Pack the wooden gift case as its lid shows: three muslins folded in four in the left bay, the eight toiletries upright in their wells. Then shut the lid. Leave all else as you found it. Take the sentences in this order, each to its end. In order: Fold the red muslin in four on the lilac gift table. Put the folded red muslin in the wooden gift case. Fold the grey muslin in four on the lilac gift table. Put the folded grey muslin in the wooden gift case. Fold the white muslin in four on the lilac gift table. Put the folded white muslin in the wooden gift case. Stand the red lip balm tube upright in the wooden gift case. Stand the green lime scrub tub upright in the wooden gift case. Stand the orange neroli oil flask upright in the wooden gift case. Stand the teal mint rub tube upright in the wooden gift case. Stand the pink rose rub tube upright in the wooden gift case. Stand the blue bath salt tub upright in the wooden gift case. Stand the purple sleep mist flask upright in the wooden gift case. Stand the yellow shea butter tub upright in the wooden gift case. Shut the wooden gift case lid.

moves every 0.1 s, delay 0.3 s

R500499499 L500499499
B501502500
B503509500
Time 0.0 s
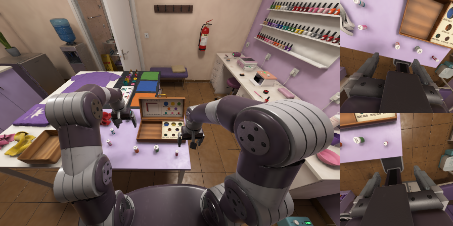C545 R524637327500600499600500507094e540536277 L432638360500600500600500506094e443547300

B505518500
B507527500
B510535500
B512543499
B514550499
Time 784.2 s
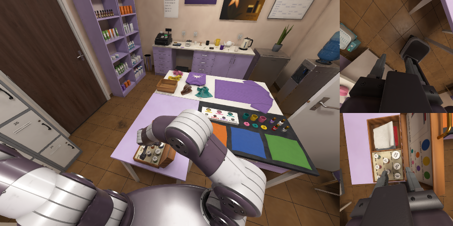C545 R480652342506591541599500485050e516550287 L382670277500600500593500537056e413550268

R530494491493491500500
R532498490493493500500
R536500488494495499500
R539501486494497499500
R541501484494497499503
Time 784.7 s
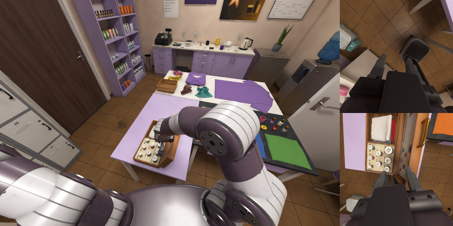C545 R497646336498596529600501506053e529542282 L382670277500600500593500537056e412550269

R542501484494497498500
R543501484494497498500e514492493 Le501500500
R542502484494497499500
R542503485495497499500
R542504487495499498500
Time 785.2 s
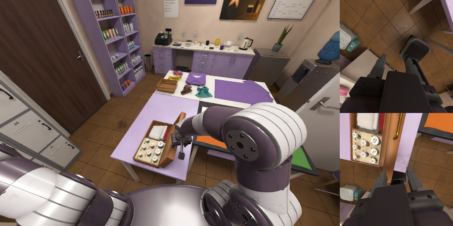C545 R519647328497598518599500514056e539538277 L382670277500600500593500537056e412551269

R541504487495501498500
R540506487495503498500
R540509488495503498500
R540511488495502498500
R540513488496502498500
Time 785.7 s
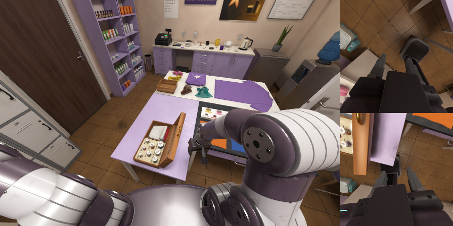C545 R540649321498600510599501515056e544537274 L382670277500600500593500537056e412551269

R539513488496503498500
R536513489496503498500
R528510492497502499500
R518506495497501499500
R510503498
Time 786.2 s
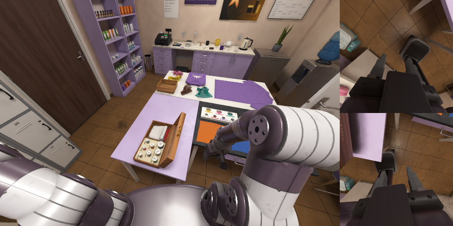C545 R558655316499600503599501511056e550539280 L382670277500600500593500537056e412551269

hold
hold
hold
hold
hold
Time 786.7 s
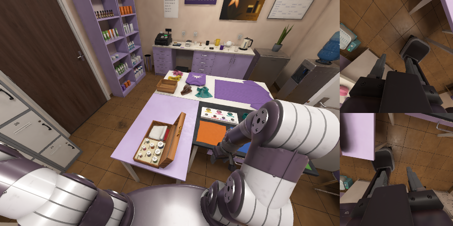C545 R565658314500600500600500510056e552540282 L382670277500600500593500537056e412551269

R500501500
hold
hold
hold
L504497504500501500500
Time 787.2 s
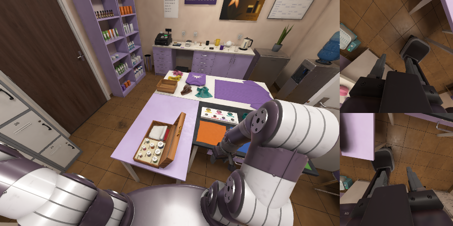C545 R565658314500600500600500510056e552540283 L382670277500600500593500537056e412551269

L508494510501502500500
L515491518502503501500
L521488525503504501497
L524486528503505500500
L526485529504506500496
L526485529504506500500
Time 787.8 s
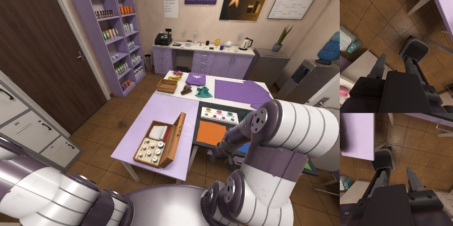C545 R565658314500600500600500510056e553540283 L388667285498600502594501533055e419548271

L527486528504505500500
L527486527504505500500
L528486526504505500497
L529486525504506500500
L529487525504506500500
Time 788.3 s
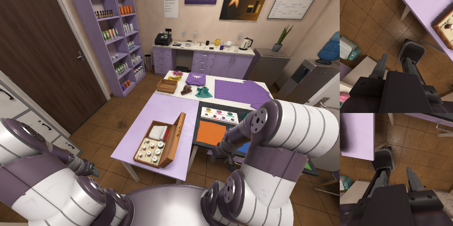C545 R564658314500600500600500510056e552540283 L402659301497600508597501523051e431543273

L529487524503505499500
L530487523503505499496
L531486523504504499500
L532485522504504499500
L533485521504504499500
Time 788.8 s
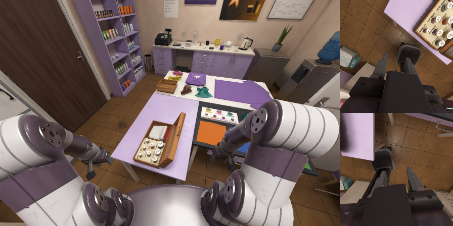C545 R564658314500600500600500510056e552540283 L416653313497599513599501514044e441540271

L533485520504504499496
L534485519504504499500
L535485519504504499500
L535486519504504499500
L536487518503504499496
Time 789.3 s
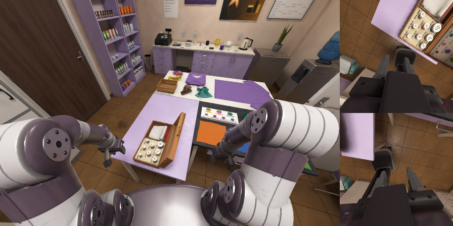C545 R564658314500600500600500510056e552540283 L435644326498598520600500506040e448538268

L537487517503504499500
L537489517504504499500
L536491517504504499500
L536492516503504499497
L537495516503504499500
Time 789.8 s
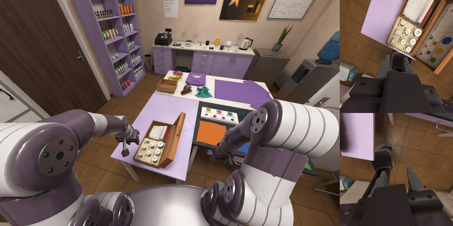C545 R564658314500600500600500510056e552540283 L455637336500596526600500499036e451537268

L537497516504504500500
L536499516504505500500
L536501515504506501500
L537502515504506501500
L537503515504505501497
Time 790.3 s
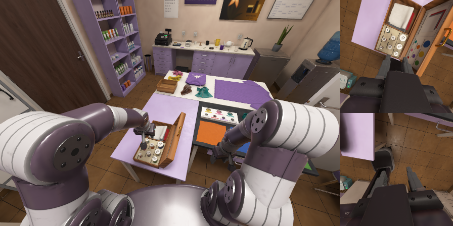C545 R564658314500600500600500510056e552540282 L475635345501595532600502491033e456538274

L537505514503505501497
L537506513503506501500
L537508513504506501500
L538509513504505501500
L537510512504505501500
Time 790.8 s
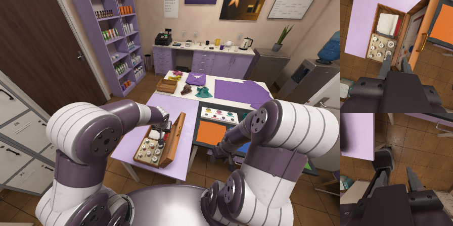C545 R564658314500600500600500510056e552540282 L495638353502593537598506481030e466543283

L534510510504505501500
L525508507503504501500
L516505505
L507502502501501500500
L501501500
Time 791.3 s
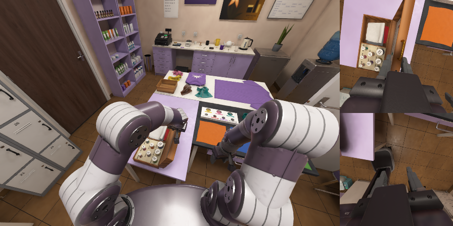C545 R564658314500600500600500510056e552540282 L514643359502590543596511473030e477550290

hold
hold
hold
hold
hold
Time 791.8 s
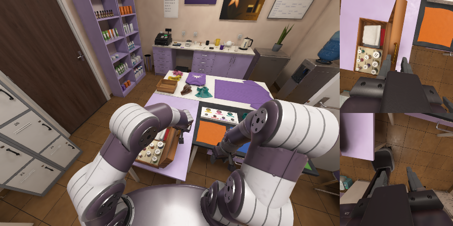C545 R564658314500600500600500510056e552540282 L516644360502590543596511473030e479551291

L497499499
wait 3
L498501500
L498504502
L498508504500501499500
L498511506
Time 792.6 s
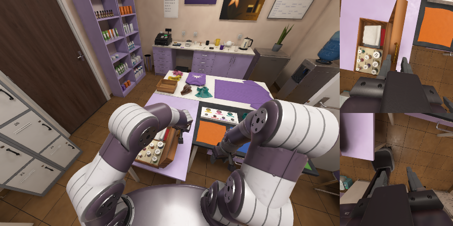C545 R564658314500600500600500510056e552540282 L515644360502590543596511473030e479551291

L497513508
L497514508
L497513507
L498511507
L498508505
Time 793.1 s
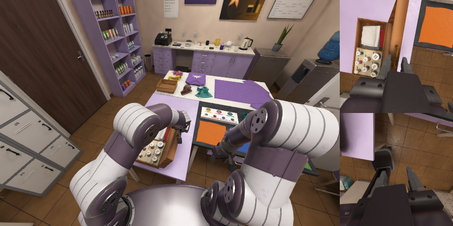C545 R564658314500600500600500510056e552540282 L515650363503590543595510472030e480555296

L498505503
L499502501
hold
hold
L499500499500500499497
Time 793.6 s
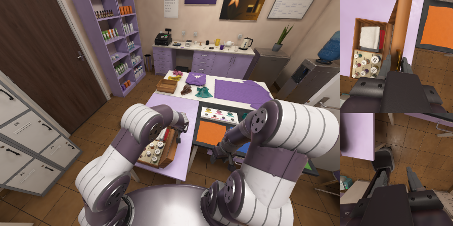C545 R564658314500600500600500510056e552540282 L514655367503590543595510472030e481558299

L499500499500500499497
L499499499500500500497
L499499499
L499499499500500500497
hold
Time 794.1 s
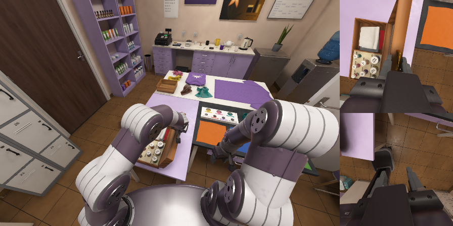C545 R564658314500600500600500510056e552540282 L514655367503590543595510472025e481558299

L499499499500500500497
hold
L499499499500500500497
hold
L499499499500500500497
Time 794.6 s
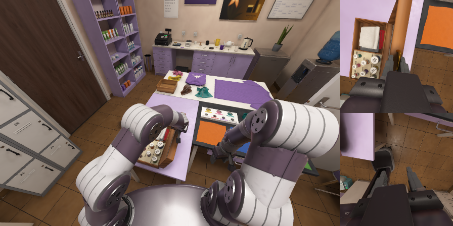C545 R564658314500600500600500510056e552540282 L514655367503590543595510472016e481558299

hold
L498499499501500500497
hold
L499500499500500500497
hold
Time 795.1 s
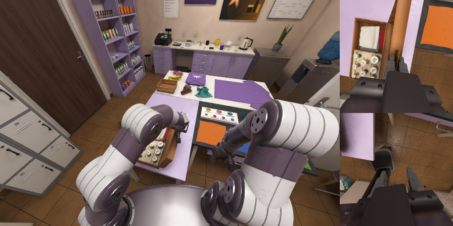C545 R564658314500600500600500510056e552540282 L514655367503590543595510472011e481558299

L498500499500500500497
hold
hold
L496498500500500499506
L493497501499500498500
L488495502499500497500
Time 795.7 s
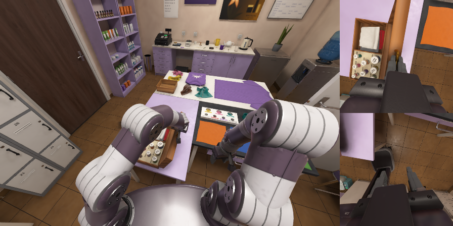C545 R564658314500600500600500510056e552540282 L514655367503590543595510472008e481558299

L484494504499499497500
L482494504499499497500
L481494505499499496500
L480495505499499496500
L480495505499500496500
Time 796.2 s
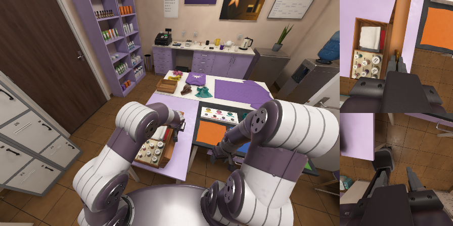C545 R564658314500600500600500510056e552540282 L509653368508591542596505472008e476555299

L480496505499500496500
L481496505499499496500
L481497505499499496500
L480497505498500496500
L480498505498500496500
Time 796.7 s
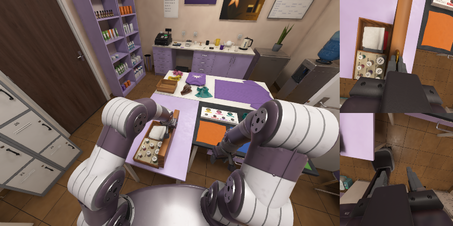C545 R564658314500600500600500510056e552540282 L499651371515590540596497472008e469552300

L481499505499500496500
L481499505500500495500
L481500505499500495500
L481500504499500496500
L481501504499500496500
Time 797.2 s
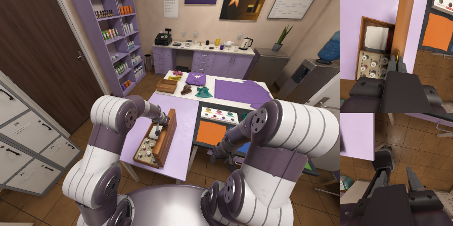C545 R564658314500600500600500510056e552540282 L489650374522590537595488472008e462553302

L481502504499500496500
L482502504499500496500
L482503504499500495500
L481504504500500495500
L482504504500499496500
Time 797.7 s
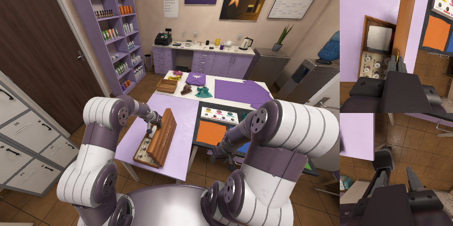C545 R564658314500600500600500510056e552540282 L479652377530589534594479473008e455556305

L483505504499500496500
L483505504499500496500
L484505504500500497500
L487504503500500498500
L492501501
